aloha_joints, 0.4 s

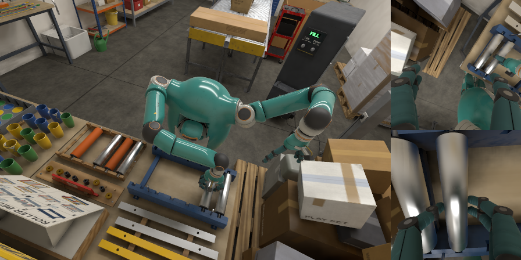R joints 109 6 -81 80 -86 83 6, 346 180 70, 1 -1 -100, 0 -100 1, 41, tips 0 -29 145, 12 29 146, -12 29 146. L joints 63 133 -28 117 -47 99 -43, 253 418 337, 0 0 -100, 45 -89 0, 126, tips 0 75 145, 12 -74 147, -12 -74 147. Torso joints 467. Base. Camera 789 137 930, -67 -12 -73, -31 94 12
[1.107, 2.326, -0.496, 2.039, -0.818, 1.734, -0.754, 1.00, 0.000, 0.075, 0.145, 0.012, -0.074, 0.147, -0.012, -0.074, 0.147, 1.904, 0.099, -1.412, 1.388, -1.505, 1.441, 0.099, 0.33, 0.000, -0.029, 0.145, 0.012, 0.029, 0.146, -0.012, 0.029, 0.146, 0.467, 0.000, 0.000, 0.000]

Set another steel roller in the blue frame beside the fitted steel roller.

[1.107, 2.327, -0.496, 2.039, -0.817, 1.735, -0.754, 1.00, 0.000, 0.075, 0.145, 0.012, -0.074, 0.147, -0.012, -0.074, 0.147, 1.904, 0.098, -1.413, 1.389, -1.505, 1.441, 0.100, 0.41, 0.000, -0.034, 0.145, 0.012, 0.034, 0.146, -0.012, 0.034, 0.146, 0.467, 0.000, 0.000, 0.000]
